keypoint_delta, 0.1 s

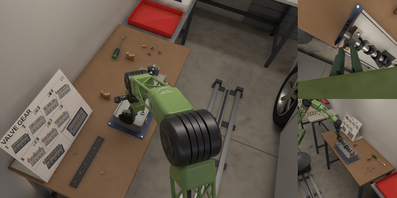R 39 1056 671, 0 100 0, -46 0 89, 17. Base. Camera 1205, 9 81 58, 99 -11 0

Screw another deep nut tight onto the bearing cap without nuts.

R500500500498500519502500481 B500500500
